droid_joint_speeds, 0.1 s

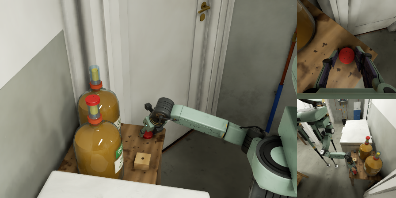R joints 101 64 -82 99 -137 79 44, 626 -497 28, 32 -40 -86, -78 -63 0, 49. Torso joints 600. Base. Camera 457 538 945, 13 -81 -57, -99 -16 0

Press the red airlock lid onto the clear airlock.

[0.00, 0.00, 0.00, 0.00, 0.00, -0.01, 0.00, 0.89, 0.000, 0.000, 0.000, 0.00]
